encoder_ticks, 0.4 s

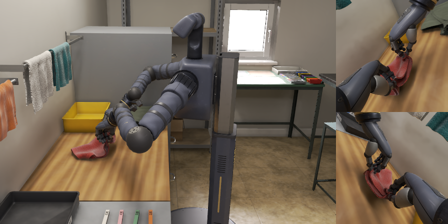R joints 75 26 -98 117 26 -54 66, 457 74 85, 17 17 -97, 68 69 24, 1, tips 13 41 123, 21 56 126, 4 59 126, -13 50 122, -28 52 109. L joints 33 67 -53 135 38 -56 46, 428 182 78, 7 -11 -99, -91 41 -11, 0, tips 16 -44 122, 21 -61 126, 3 -56 125, -13 -52 122, -27 -54 109. Torso joints 670. Base. Camera -168 1533 731, 21 -92 -33, -98 -22 1
2906,2339,931,3384,2340,1429,2802,1,13,41,123,21,56,126,4,59,126,-13,50,122,-28,52,109,2427,2809,1447,3589,2484,1408,2566,0,16,-44,122,21,-61,126,3,-56,125,-13,-52,122,-27,-54,109,670,0,0,2048

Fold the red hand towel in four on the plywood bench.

2970,2318,968,3380,2427,1402,2788,0,19,65,112,20,40,119,4,49,121,-13,50,122,-28,52,109,2480,2855,1497,3611,2563,1388,2564,0,18,-64,112,20,-43,119,4,-49,122,-13,-51,122,-28,-54,109,669,0,0,2048
